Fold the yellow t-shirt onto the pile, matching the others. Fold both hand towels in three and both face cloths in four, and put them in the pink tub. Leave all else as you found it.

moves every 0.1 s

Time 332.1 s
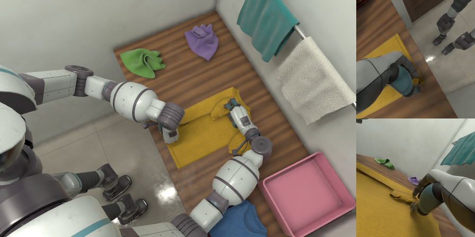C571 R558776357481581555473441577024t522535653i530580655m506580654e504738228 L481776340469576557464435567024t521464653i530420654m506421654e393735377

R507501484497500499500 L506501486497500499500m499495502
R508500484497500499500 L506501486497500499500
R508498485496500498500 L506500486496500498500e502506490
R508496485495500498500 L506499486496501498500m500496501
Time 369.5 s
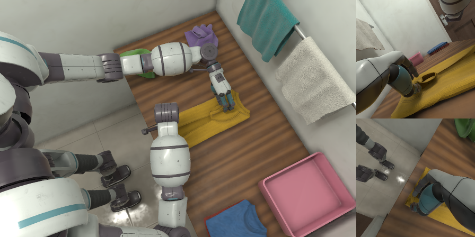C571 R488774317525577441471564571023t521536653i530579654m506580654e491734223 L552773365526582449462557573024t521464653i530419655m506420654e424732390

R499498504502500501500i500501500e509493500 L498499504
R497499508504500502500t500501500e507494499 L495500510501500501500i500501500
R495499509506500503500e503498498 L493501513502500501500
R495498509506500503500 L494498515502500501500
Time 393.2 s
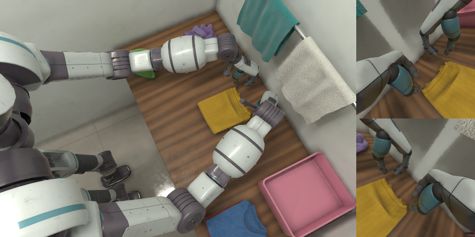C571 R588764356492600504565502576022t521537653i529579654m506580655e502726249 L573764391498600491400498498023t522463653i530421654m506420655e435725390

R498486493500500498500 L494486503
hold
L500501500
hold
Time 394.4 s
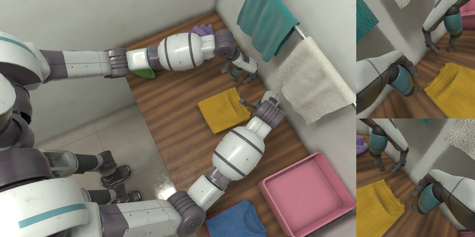C571 R588759354495600504565500576022t521537653i529579654m506580655e502726246 L571759392500600493400500498023t522463653i530421654m506420654e433725391

R496500501500496500500t500497500i500503500m500503500 L494498505501499500500t500503500i500496500m500497500
R492500502500492500500t500493500i500506500m500506500 L488497509t500507500i500493500m500493500
R490500502500491499500t500490500i500509500m500509500 L484497512501499500500t500510500i500490500m500490500
R490499502501490499500t500489500i500511500m500511500 L483496512501499500500t500509500i500492500m500492500
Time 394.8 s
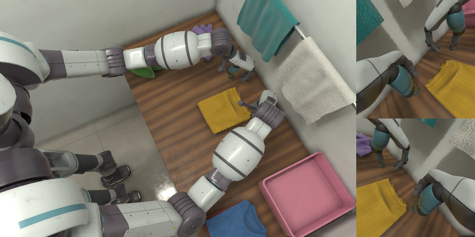C571 R585758355495600504558500581034t521531653i529585654m506585655e503726245 L566758395500600494400500497035t522470653i530414654m506414654e430726393

R490500502501490500500t500489500i500511500m500511500 L482497513501499500500m500495500
R491500502500490500500t500489500i500511500m500511500 L482497513501499500500t500502500
R491501502500490500500t500488500i500511500m500511500 L482496514501499501500
R491500502500490500500t500488500i500511500m500511500 L481496515501499501500
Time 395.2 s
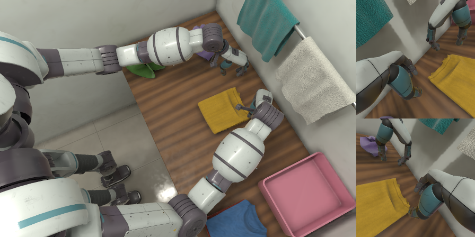C571 R581759355496600504546499589061t521517653i529599655m506599655e503725244 L559756401500600496400500495045t521475653i530409654m506409655e422727397

R490500502500489500500t500488500i500511500m500511499 L480497514501499500500
R490500502500489500500t500489500i500511500m500511500 L479497514501498500500
R491500502501489500500t500489500i500511500m500511500 L481495514501498500500
R491500502501489499500t500489500i500511500m500511500 L482496514501499501500
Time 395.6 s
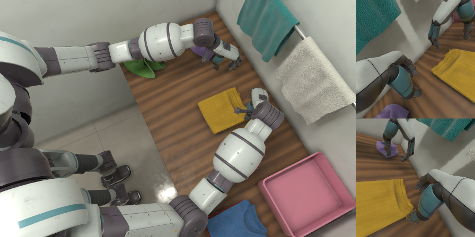C571 R577759356496600503531498595090t521503654i530613655m506613655e504724243 L550754407501600498400501493045t521475653i530409654m506409655e414728401

R490501502500489499500t500488500i500511500m500511500 L483496513501499501500
R490501502500488500500t501489499i500509500m500511500 L483497513501499501500
R491501502500488500500i500504501 L484497511501499500500
R491500502500488500500i500503499 L486497511501499500500
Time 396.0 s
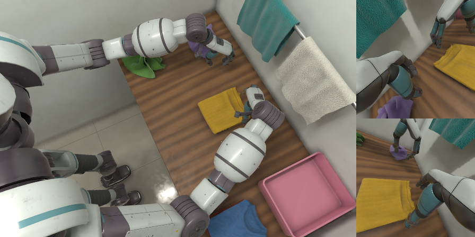C571 R573759357497600503514497599117t522490653i530626655m506627655e505723243 L543753412500600499400500491045t521475653i530409654m506409655e408728404

R490501502500488500500 L491498506
R490501502500487500500 L497500502
R491502502500487500500 L500501500
R491501502500487500500
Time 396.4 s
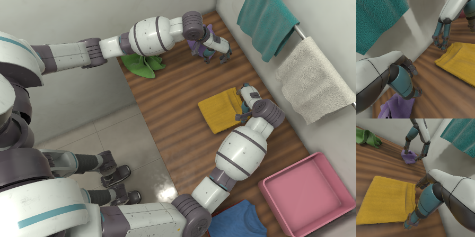C571 R569759358497600502495497600116t522489653i529622656m506628655e507722244 L541752414500600500400500491045t521475653i530409654m506409655e406728405

R491501502500488500500
R491501502500488499500
R491501502500487499500
R491502502500487500500
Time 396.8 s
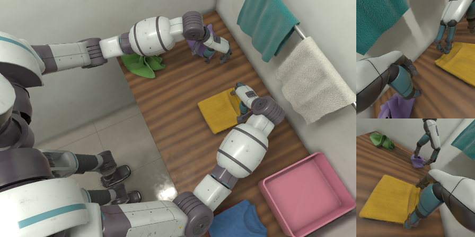C571 R565760359498600502477497597116t522489653i529622656m506628655e508720246 L541752414500600500400500491045t521475653i530409654m506409655e406728405

R492501502500488500500
R492501502501488500500
R492501502500488500500
R492502502500488500500
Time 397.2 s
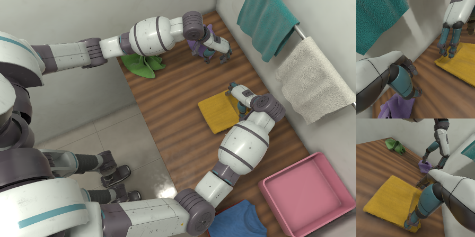C571 R561760360498600503460497591116t522489653i529622656m506628655e510718249 L541752414500600500400500491045t521475653i530409654m506409655e406728405

R492502502500488500500
R493503501500489500500
R493504501500489500500
R493506502500489500500
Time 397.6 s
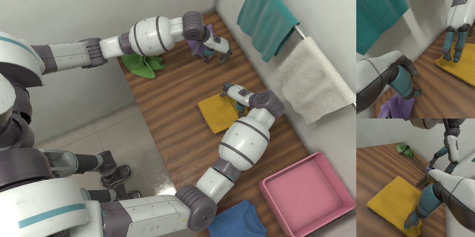C571 R558762360498600503445497583116t522489653i529622656m506628655e511717252 L541752414500600500400500491045t521475653i530409654m506409655e406728405

R493508502499489500500
R493510502499490500500
R494511501500490500500
R495513501500490500500
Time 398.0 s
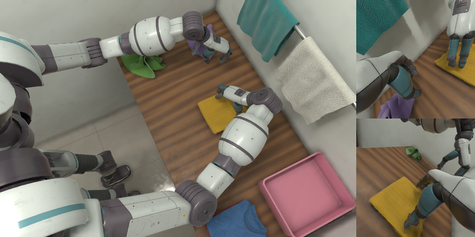C571 R555766361498600502432497574116t522489653i529622656m506628655e511716256 L541752414500600500400500491045t521475653i530409654m506409655e406728405

R497514500500490500500
R498515501500491500500
R498519501500494500500
R499521500
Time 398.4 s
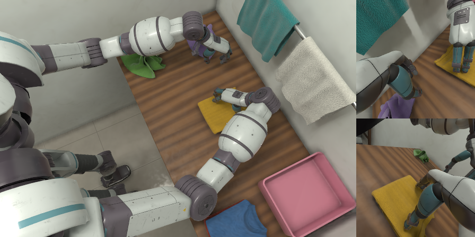C571 R554772361498600502424497565116t522489653i529622656m506628655e511715260 L541752414500600500400500491045t521475653i530409654m506409655e406728405

R500515499499499500500
hold
hold
hold
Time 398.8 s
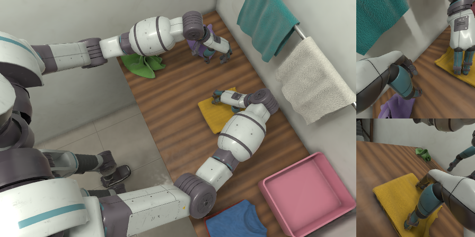C571 R554776361498600501423497564116t522489653i529622656m506628655e510715261 L541752414500600500400500491045t521475653i530409654m506409655e406728405

Rm500501500
Rm500501499
R500501500
hold
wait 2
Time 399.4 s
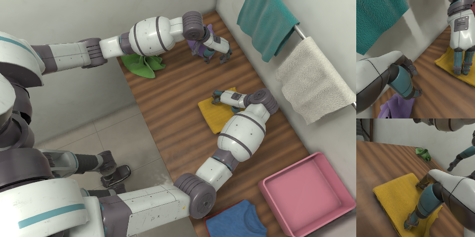C571 R554776361498600501423498564117t522488653i529622656m506629654e510715261 L541752414500600500400500491045t521475653i530409654m506409655e406728405

R500502501
R500503500500501500500
R499502498500506500500m500500501
R498501495500511500500i501506498
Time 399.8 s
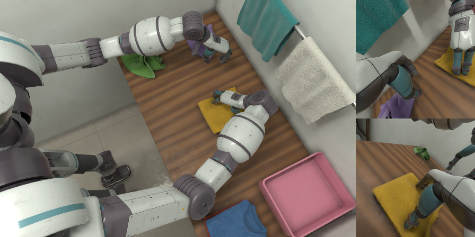C571 R554777361498600501427497568117t522488652i529622656m506629654e510716260 L541753414500600500400500491045t521475653i530409654m506409655e406728405

R496501493500513500500i501507498
R497501492501514500500t500499500i501508497
R496501493501515500500i500508498m500499500
R496501493500515500500i500503499
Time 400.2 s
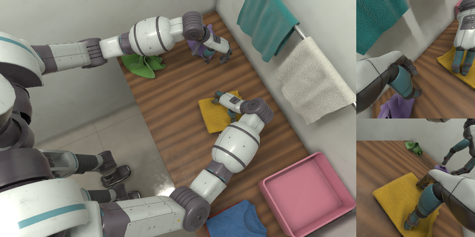C571 R552777358498600502443497582119t521488652i530629654m506629655e506722251 L541752414500600500400500491045t521475653i530409654m506409655e406728405

R496500494500514500500i500501500
R497500493500514500500i500498501e491509478
R497501493500515500500m500499500
R496501493501515500500
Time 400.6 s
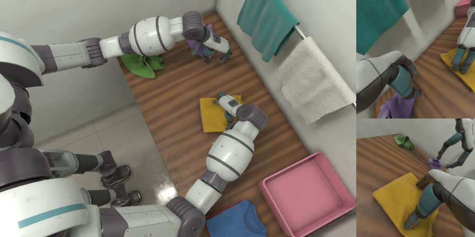C571 R551777355499600502459498591119t521488652i530628654m506628655e502726242 L541752414500600500400500491045t521475653i530409654m506409655e406728405

R495502493501516500500
R496500492500516500500
R496500493500516500500t500501500
R496501493500516500500
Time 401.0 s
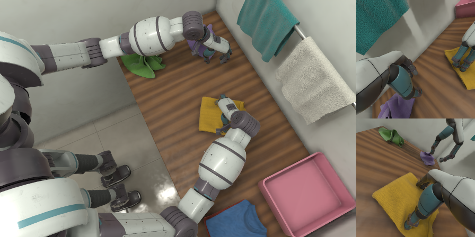C571 R549777352499600503484497599119t521488652i530628654m506628655e496731234 L541752414500600500400500491045t521475653i530409654m506409655e406728405

R496501493500516500500
R496500493500516499500
R497501495500510499500
hold
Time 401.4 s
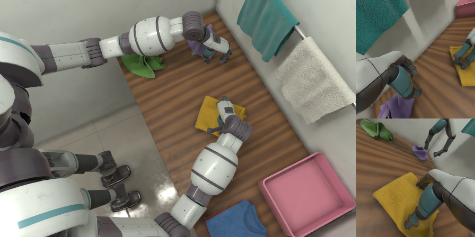C571 R548777350500600503502497600119t521489652i530628654m506628655e490735229 L541752414500600500400500491045t521475653i530409654m506409655e406728405

R501500500500500500500t501499500
Rt501499499
Rt501500499
hold
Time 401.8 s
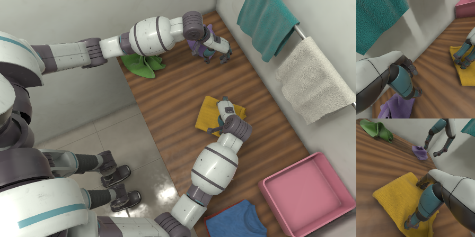C571 R548777350500600503502497600119t522488651i530628654m506628655e490735229 L541752414500600500400500491045t521475653i530409654m506409655e406728405

Rt501501500
Rt501504501
Rt501506502
hold
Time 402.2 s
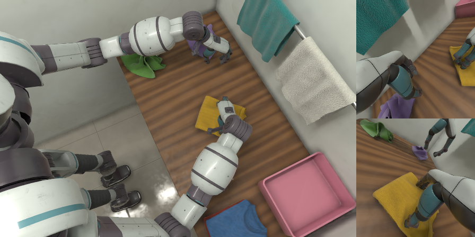C571 R548777350500600503502497600116t522492652i530628654m506628655e490735229 L541752414500600500400500491045t521475653i530409654m506409655e406728405

Rt501503501
Rt500501500
Rm500500499
hold
Rm500501500
hold
Rm500500501
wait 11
Rm500500499
hold
hold
hold
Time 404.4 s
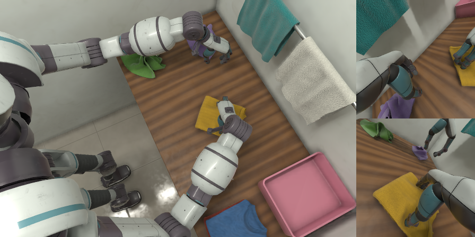C571 R548777350500600503502497600115t522493653i530628654m506628654e490735229 L541752414500600500400500491045t521475653i530409654m506409655e406728405

R498501498500506500500m500500501
R497501495500512500500
R496501494500514500500
R497500494500514500500
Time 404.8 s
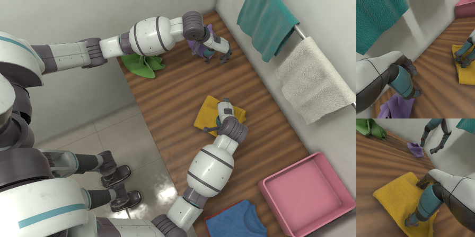C571 R547777348500600502515498599115t522493653i530628654m506629655e486737227 L541753414500600500400500491045t521475653i530409654m506409655e406728405

R497500494500514500500
R496501494500514500500
R496501494500514499500
R496500494500515499500m500499500
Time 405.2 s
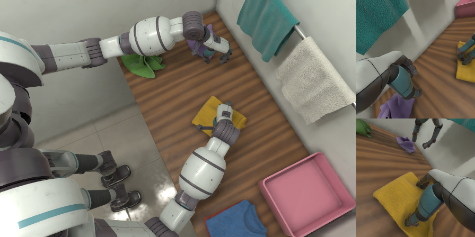C571 R546777345501600503535497594115t522493653i530628654m506629655e479741225 L541752414500600500400500491045t521475653i530409654m506409655e406728405

R496500494500515500500
R496501494500516500500
R496501493499516499500
R495501493499516499500
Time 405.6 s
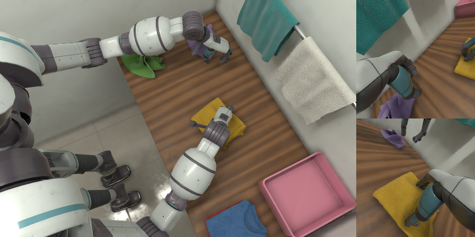C571 R544777343501600503556497583114t522493653i530628654m506628655e470745225 L541752414500600500400500491045t521475653i530409654m506409655e406728405

R496500494500517500500
R496501493500517500500
R496500494499517499500m499500500
R495501493499518499500
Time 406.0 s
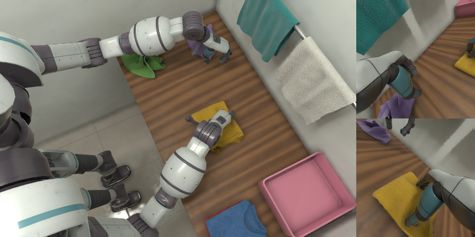C571 R543777340502600502574497567114t522494653i530628654m506628655e461750228 L541752414500600500400500491045t521475653i530409654m506409655e406728405

R495500493499518500500e483506507
R495501492499518500500e493502500
R496500493499518499500e499500497
R496501493499518500500e501500498
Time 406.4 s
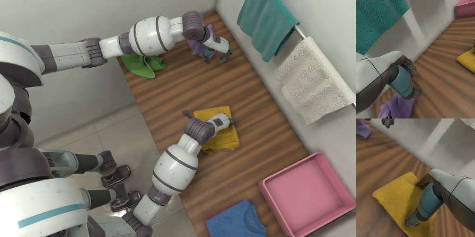C571 R541777337502600502588497548114t522494653i530628654m505628655e456751229 L541752414500600500400500491045t521475653i530409654m506409655e406728405

R495501493499518500500t501500500m501500500e502499499
R495501493499518500500e502499501
R495500493499518500500e497501506
R495501493499518500500e498502507
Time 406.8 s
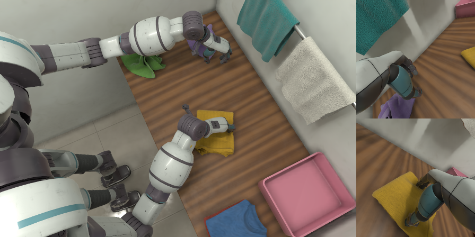C571 R539777333502600501598497519114t522494653i530628654m506628655e456751230 L541752414500600500400500491045t521475653i530409654m506409655e406728405

R496500493500518500500e503500505
R497500493499518500500e508498503
R496500493499518500500e509497504
R496501493499517500500e502500509
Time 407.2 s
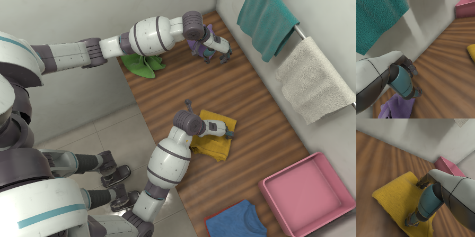C571 R537777330503600500600497496114t522494653i530628654m506628655e458751231 L541752414500600500400500491045t521475653i530409654m506409655e406728405

R496501493499516500500e493503514
R496501494499516501500m499500500e490504517
R496500494499516500500e490503518
R497500494499516500500e490502517
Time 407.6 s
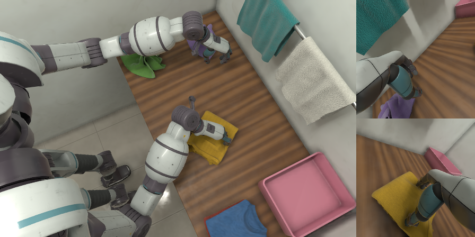C571 R535777327503600500595497469114t523494653i530628654m506628655e454752237 L541752414500600500400500491045t521475653i530409654m506409655e406728405

R497501494499516500500e491502517
R497500494499515500500m500500499e492501516
R496501494499514500500t500499500e492502516
R497500494500514500500e493501515
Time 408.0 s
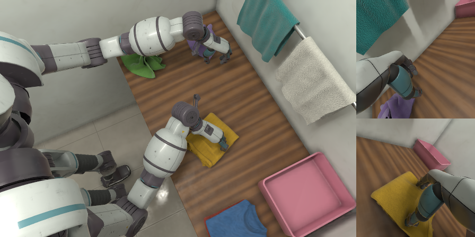C571 R534777325503600499587497451114t523494653i530628654m506628654e450753244 L541753414500600500400500491045t521475653i530409654m506409655e406728405

R497501494500514501500e492501516
R497500495499514500500m500500501e488501521
R497501495499514500500e487500521
R497501495499513500500m500500501
